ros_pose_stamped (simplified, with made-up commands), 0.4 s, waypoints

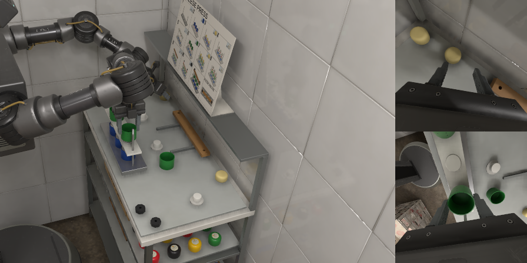R 467 -172 163, 0 0 -100, 100 -7 0, 56. L 746 125 71, 60 23 -77, 36 -93 0, 59. Base. Camera -50 -1458 1219, 43 67 -60, 88 -47 9
right_pose: {position: {x: 0.4673, y: -0.1725, z: 0.1628}, orientation: {x: 0.733, y: 0.681, z: 0.000, w: 0.001}}
right_gripper: {position: 0.0565}
left_pose: {position: {x: 0.7460, y: 0.1250, z: 0.0713}, orientation: {x: -0.924, y: -0.173, z: -0.337, w: 0.061}}
left_gripper: {position: 0.0592}
base: {forward: 0.0000, left: 0.0000, turn_left: 0.000}

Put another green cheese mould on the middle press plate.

right_pose: {position: {x: 0.4665, y: -0.1722, z: 0.1587}, orientation: {x: 0.733, y: 0.680, z: 0.001, w: -0.001}}
right_gripper: {position: 0.0526}
left_pose: {position: {x: 0.7778, y: 0.1643, z: 0.0759}, orientation: {x: -0.907, y: -0.207, z: -0.359, w: 0.081}}
